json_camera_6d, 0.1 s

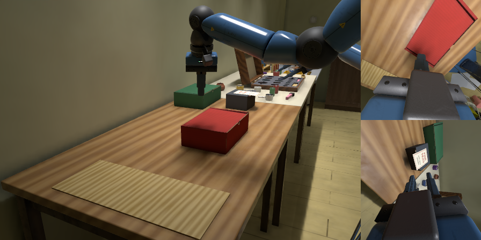R 462 -210 1291, -68 42 60, -49 -87 4, 30. L 67 -95 938, 2 87 50, 100 1 -6, 0. Base. Camera 396, -2 -95 -31
{"right": {"position": [0.462, -0.210, 1.291], "rotation": [-0.543, 0.268, -0.796, -0.492, -0.869, 0.043], "gripper": 0.030}, "left": {"position": [0.067, -0.095, 0.938], "rotation": [0.060, -0.500, 0.864, 0.998, 0.011, -0.063], "gripper": 0.000}, "base": [0.000, 0.000, 0.000]}

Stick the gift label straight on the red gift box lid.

{"right": {"position": [0.461, -0.187, 1.300], "rotation": [-0.543, 0.268, -0.796, -0.493, -0.869, 0.044], "gripper": 0.030}, "left": {"position": [0.066, -0.072, 0.946], "rotation": [0.059, -0.500, 0.864, 0.998, 0.009, -0.063], "gripper": 0.000}, "base": [0.000, 0.000, 0.000]}
